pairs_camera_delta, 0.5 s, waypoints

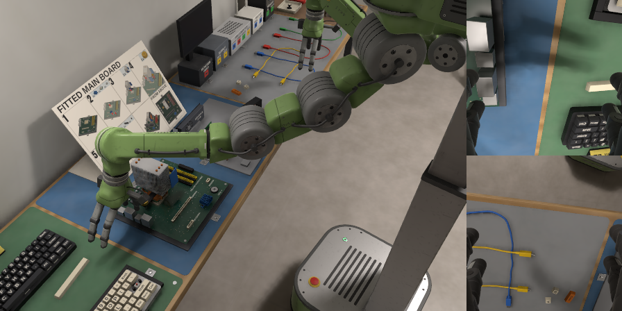R 276 -358 1485, 2 72 69, -32 66 -68, 126, tips 18 -74 147, 18 74 147, -18 74 147, -18 -74 147. L -309 173 1077, -18 78 60, -37 51 -78, 126, tips 19 74 146, 18 -74 146, -18 -74 146, -18 73 147. Base. Camera 930, -2 -72 -69

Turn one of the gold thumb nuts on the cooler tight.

R: position x=-1 y=+0 z=+1 rotation rx=+0.1 ry=+0.2 rz=+0.4 | L: position x=+17 y=-13 z=+15 rotation rx=+0.4 ry=+0.2 rz=+0.5 thumb thumb_x=+0 thumb_y=+1 thumb_z=+0 index index_x=+0 index_y=-1 index_z=+0 middle middle_x=+0 middle_y=+0 middle_z=+0 | base forward=+0 left=+0 turn_left=+0.0
